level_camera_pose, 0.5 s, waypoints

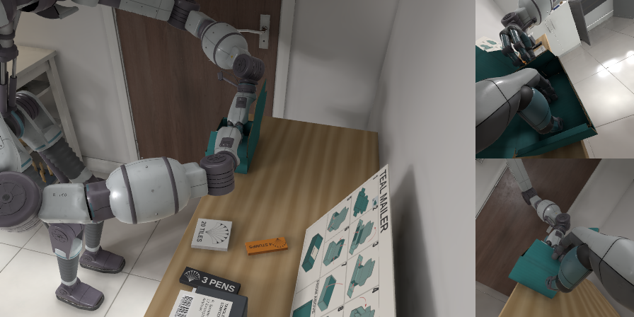R -9 701 960, 14 77 62, 17 -64 75, 48, tips 21 23 153, 30 90 155, 6 94 154. L 8 769 1116, 0 100 0, 15 0 99, 48, tips 21 -24 154, 30 -92 155, 6 -92 154. Base. Camera 1593, 1 60 80, 100 -2 0
R498675490514577562517436575048t500500500i500500500m500500500 L502692529500600500515500599048t500500500i500500500m500500500 B500500500

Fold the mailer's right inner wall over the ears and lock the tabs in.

R500683496511588546520453586048t500502500i500502500m500498501 L502695529500600500515500599046t499496500i499498500m500501500
